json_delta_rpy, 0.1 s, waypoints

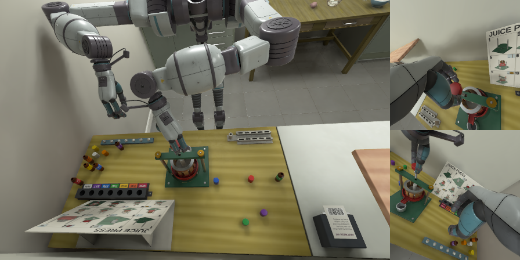R 539 -352 346, -1 0 -100, 100 -2 -1, 40, tips 21 28 153, 34 89 155, 9 88 154. L 708 -108 305, 0 -1 -100, -77 -64 1, 38, tips 20 -28 153, 34 -86 155, 8 -87 155. Base. Camera 1045 54 899, -55 -12 -82, -2 99 -13

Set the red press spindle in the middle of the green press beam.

{"right": {"position": {"x": 0.5, "y": -0.5, "z": -0.3}, "rotation": {"roll": 0.2, "pitch": -0.2, "yaw": 0.0}, "thumb": {"thumb_x": 0.1, "thumb_y": 0.0, "thumb_z": 0.1}, "index": {"index_x": 0.5, "index_y": -0.2, "index_z": -0.4}}, "left": {"position": {"x": 2.5, "y": -0.1, "z": -7.4}, "rotation": {"roll": -0.3, "pitch": 0.9, "yaw": 0.0}, "grip": 0.20, "thumb": {"thumb_x": 1.7, "thumb_y": -22.2, "thumb_z": -5.1}, "index": {"index_x": -1.7, "index_y": 11.2, "index_z": -2.4}, "middle": {"middle_x": 0.6, "middle_y": 10.8, "middle_z": -3.5}}, "base": {"forward": -0.1, "left": -0.2, "turn_left": 0.0}}
